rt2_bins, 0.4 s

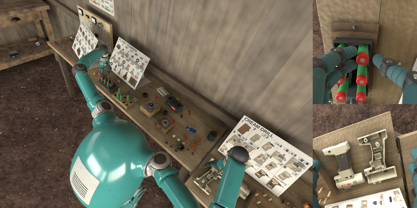R 257 -466 223, 0 0 -100, 27 96 0, 126, tips 0 -75 146, 12 74 147, -12 74 147. L 414 668 82, -1 -1 -100, 100 -1 -1, 22, tips 0 20 145, 12 -19 147, -12 -19 147. Base. Camera -263 -408 1075, 55 41 -73, 68 -72 11

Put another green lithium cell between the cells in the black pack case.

0 128 128 128 128 128 128 0 128 128 128 128 128 128 128 128 128 128 128 149 128 128 128 213 128 127 128 128 128 128 128 128 128 128 128 128
